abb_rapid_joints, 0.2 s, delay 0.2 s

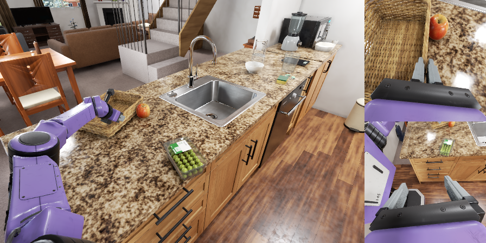R joints 128 61 82 120 129 71 -63, 367 -54 1245, -8 78 -63, 99 14 5, 94. L joints 115 85 47 48 108 39 -42, 488 835 984, 63 34 -70, 33 -93 -16, 12. Torso joints 775. Camera 114 61 1510, 60 57 -56, 69 -72 0
T_ROB_R: MoveAbsJ [127.5,61.3,82.4,120.2,129.4,71.5,-63.3], vmax, fine, tool0;
T_ROB_R: g_MoveTo 94.0;
T_ROB_L: MoveAbsJ [115.1,85.0,46.6,48.0,108.2,38.7,-42.3], vmax, fine, tool0;
T_ROB_L: g_MoveTo 12.2;
Set_torso [775.5];

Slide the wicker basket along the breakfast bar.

T_ROB_R: MoveAbsJ [127.4,61.2,82.3,120.1,129.4,71.5,-63.4], vmax, fine, tool0;
T_ROB_L: MoveAbsJ [113.2,84.3,48.0,46.8,116.5,41.9,-55.2], vmax, fine, tool0;
T_ROB_L: g_MoveTo 0.0;
